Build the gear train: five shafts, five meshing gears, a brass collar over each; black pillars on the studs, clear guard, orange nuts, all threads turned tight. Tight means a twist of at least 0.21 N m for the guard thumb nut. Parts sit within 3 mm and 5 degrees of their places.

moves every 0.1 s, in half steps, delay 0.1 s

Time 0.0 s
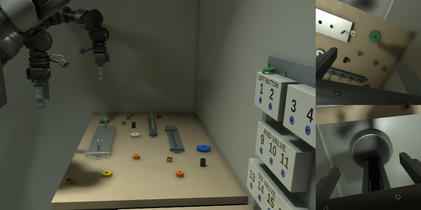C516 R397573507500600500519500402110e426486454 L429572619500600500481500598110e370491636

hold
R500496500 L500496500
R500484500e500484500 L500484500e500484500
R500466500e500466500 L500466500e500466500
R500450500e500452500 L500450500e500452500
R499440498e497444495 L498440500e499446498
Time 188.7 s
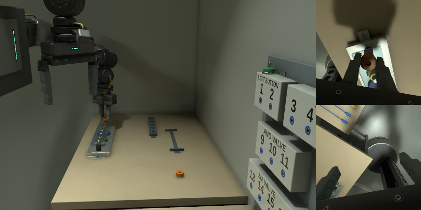C516 R449547417500600500436500423110e423460363 L436618595500600500585499447027e399519633

L500500500502620500500
L500500500502620500500
L500500500500620500500
L500500500500620500500
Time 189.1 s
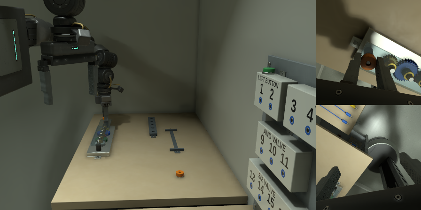C516 R449547417500600500436500423110e423460363 L436618595500600500522500402027e399519633

L500500500500622500500
L500500500500614500500e504494499
L500500502500578500500
hold
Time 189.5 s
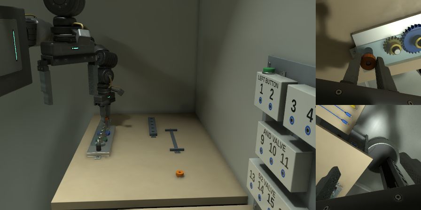C516 R449547417500600500436500423110e423460363 L436618595500600500447500415027e399519633

hold
hold
L500500502500524500500
L500500502500544500500
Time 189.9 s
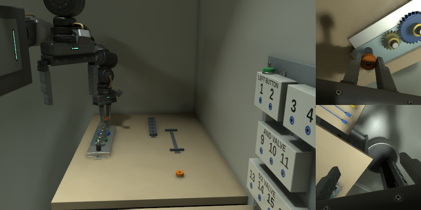C516 R449547417500600500436500423110e423460363 L436618595500600500435500424026e400518633

L500500502500558500500
L500500500500560500500
L500500500500560500500
L500500500500560500500
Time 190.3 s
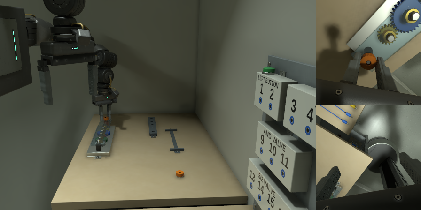C516 R449547417500600500436500423110e423460363 L436618595500600500415500448028e400518633

L500500500500558500500
L500500500500554500510
L500500500500538500500
hold
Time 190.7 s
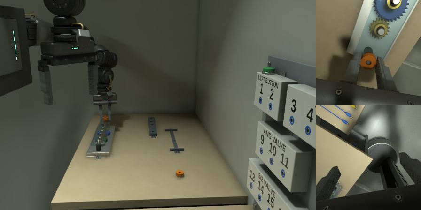C516 R449547417500600500436500423110e423460363 L436618595500600500402500482028e399518633

hold
hold
hold
L500482500
L503464495500496500500
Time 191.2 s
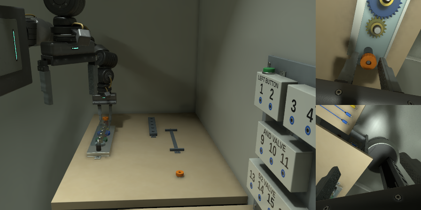C516 R449547417500600500436500423110e423460363 L436618595500600500400500490037e400518633

L523456469502472500500
L540464440504446501506e575490472
L561482415504422501500e614490451
L570498404506410501500
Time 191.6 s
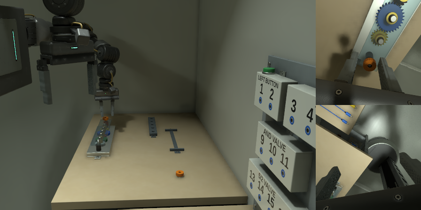C516 R448546417500600500436500423110e423460363 L441611589500600501405500468043e405517631

L572508399505404503500
L570512398503402505500
L569510400503404505500
L569510400503404505500e596504409
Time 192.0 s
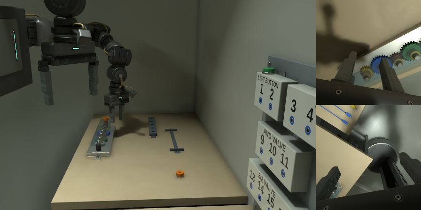C516 R449547417500600500436499423110e423460363 L455613570496600502441500419043e428517618

L571510401503404503500e589500403
L571510401501404502500e575502408
L572510399499404504500
L571510401499404504500
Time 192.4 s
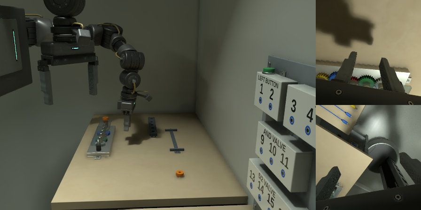C516 R449547417500600500436499423110e423460364 L468615551492600500500500400043e445518600

L571508401499404504500
L569510400497404503500
L569510400497406503500
L571512401495404503500
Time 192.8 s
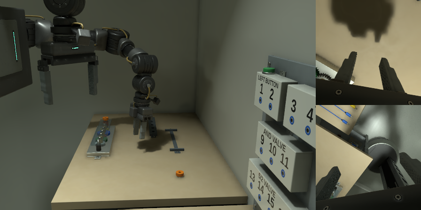C516 R449547417500600500436500423110e422460363 L482617532491599493559500419043e455523584

L571510401495404503500
L571510401496404501500
L569510400496404501500
L571510401496404499500
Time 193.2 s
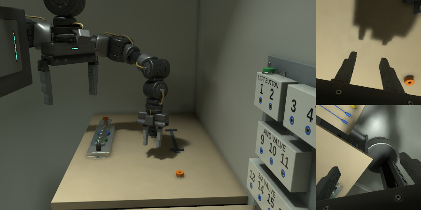C516 R449547417500600500436499423110e423460363 L495619513495599486595501470043e460530567

L571510402496406499500
L571510401497406497500
L570510404495408497500
L565512409495414495500
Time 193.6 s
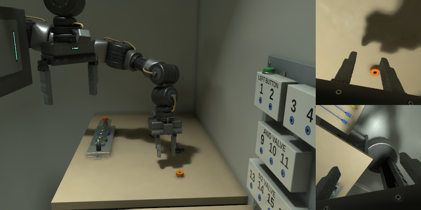C516 R449547417500600500436499423110e423460364 L509621494504598483595501531043e462535547

L547520436497436495500
L526528463500462498500
L513522489500484498500
hold
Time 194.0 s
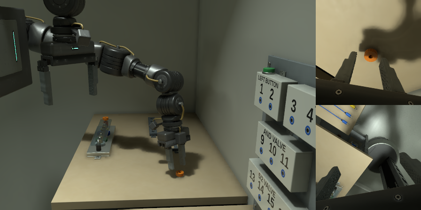C516 R449547417500600500436500423110e423460364 L516625483512598485577501564043e460538526

hold
hold
hold
L505508497
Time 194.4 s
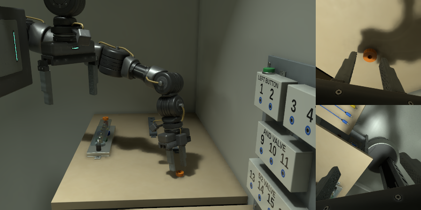C516 R449547417500600500436499423110e423460363 L517625483513598485576500565043e459538524

L509518496e482502440
L507528496
L507530498
L502526500
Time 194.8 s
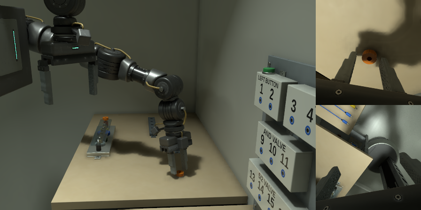C516 R449547417500600500436499423110e423460363 L518629483513598485576500565043e457539516

Le497506495
L501504502
hold
L500502500
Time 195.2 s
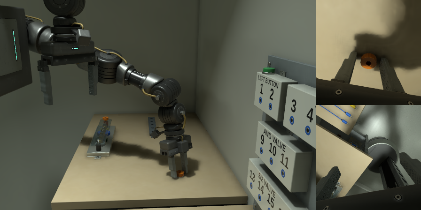C516 R449547417500600500436500423110e423460363 L518631483513598485576500565043e455541512

L500500498500500500460
L500500498500500500460
L500500500500500500460
L500500502500500500469
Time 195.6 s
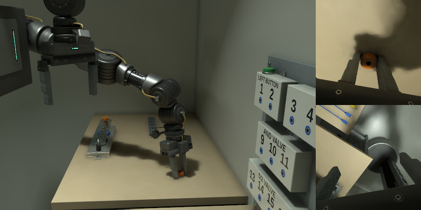C516 R449547417500600500436500423110e423460363 L518632483513598485576500565027e454541511

hold
hold
L498498500
L496486501e520484542
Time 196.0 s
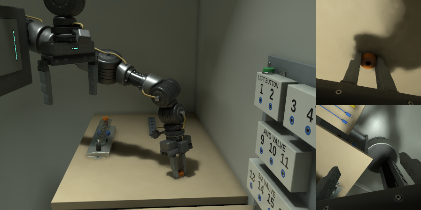C516 R449547417500600500436500423110e423460363 L518632483513598485576500565026e454541512

L490470506500502500500e535472581
L475462516500508500500e539470620
L456468526500514500500e529478629
L444472533498516501500
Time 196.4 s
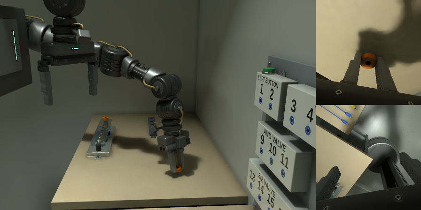C516 R449547417500600500436500423110e423460363 L515627484513598485578499562026e459537524

L427476541500520502500
L411478549500526502500
L399480555500530502500
L396480558500530502500
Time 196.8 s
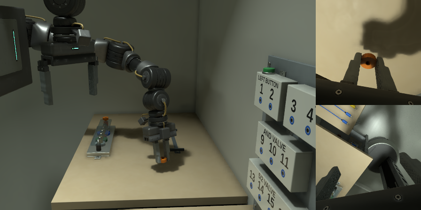C516 R449547417500600500436500423110e423460363 L501622492511598483586499551026e462535549

L394482559500528502500
L394482559501530502500e480488594
L394482559501530502500e478486585
L394482557501530502500e475486580
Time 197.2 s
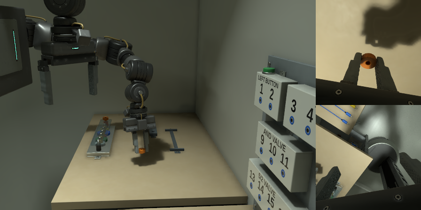C516 R449547417500600500436499423110e423460363 L482618503508598481594499534026e458534569

L394482557499530504500e472488577
L394482557499530504500
L394482559501530502500
L394484559501530502500
